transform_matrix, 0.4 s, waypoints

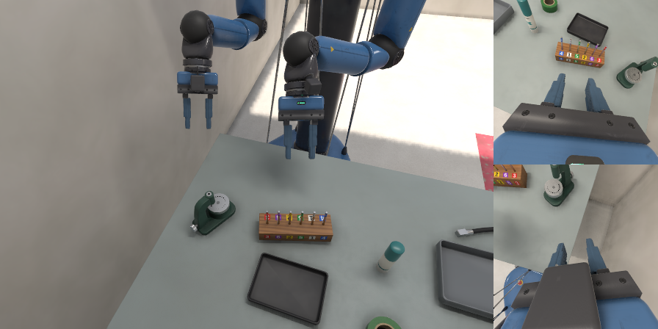R 505 -173 115, 58 19 -79, 51 -84 17, 40. L 509 94 117, 66 27 -70, 37 -93 -1, 40. Camera 946 198 610, -56 -31 -76, -42 91 -6
right matrix: 0.632 0.514 0.580 0.505 0.506 -0.840 0.194 -0.173 0.587 0.171 -0.791 0.115; gripper: 0.040
left matrix: 0.658 0.369 0.656 0.509 0.252 -0.929 0.269 0.094 0.709 -0.012 -0.705 0.117; gripper: 0.040

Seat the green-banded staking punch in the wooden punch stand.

done
